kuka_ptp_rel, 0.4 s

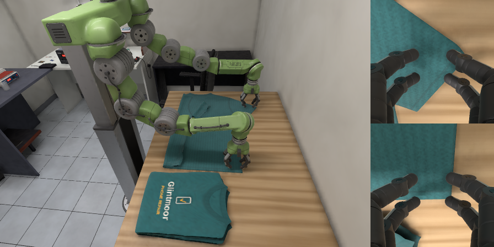R joints 5 6 44 52 135 127 131, 555 -241 34, 0 0 -100, 100 -2 0, 35, tips 18 -26 146, 18 26 146, -18 26 146, -18 -26 147. L joints 5 52 4 29 148 104 -38, 677 246 33, 0 0 -100, 100 -2 0, 34, tips 19 25 147, 18 -25 147, -18 -25 146, -18 25 147. Torso joints 783. Base. Camera 437 -873 809, -13 76 -64, 99 11 -7

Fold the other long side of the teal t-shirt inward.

R: PTP_REL {A1 0.18, A2 0.97, A3 -2.53, A4 -0.06, A5 2.05, A6 -3.14, A7 1.73}
R: GRIP(35.2)
L: PTP_REL {A1 0.07, A2 8.02, A3 -7.98, A4 -6.38, A5 3.74, A6 -8.47, A7 3.67}
L: GRIP(34.6)
